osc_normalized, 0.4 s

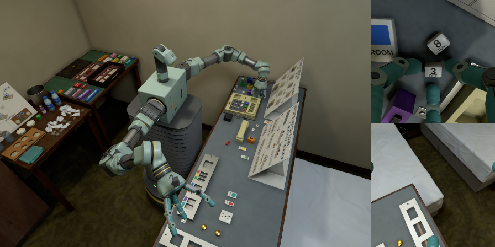R 484 -683 437, 76 -43 -49, -64 -63 -44, 142, tips 0 -82 147, 71 41 147, -71 41 147. L 509 512 15, 0 0 -100, 83 -56 0, 32, tips 0 24 147, 21 -12 147, -21 -12 146. Base. Camera 640 -961 1182, -32 62 -71, 91 41 -6

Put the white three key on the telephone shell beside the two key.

[0.000, 0.000, 0.000, 0.000, 0.000, 0.000, -1.00, 0.000, 0.000, 0.000, 0.000, 0.000, 0.000, 0.000, 0.000, 0.000, 0.000, 0.000, 0.000, 0.000, 0.000, 0.000, 0.86, 0.000, -0.061, -0.002, -0.050, 0.024, -0.002, 0.049, 0.028, -0.002, 0.000, 0.000, 0.000]
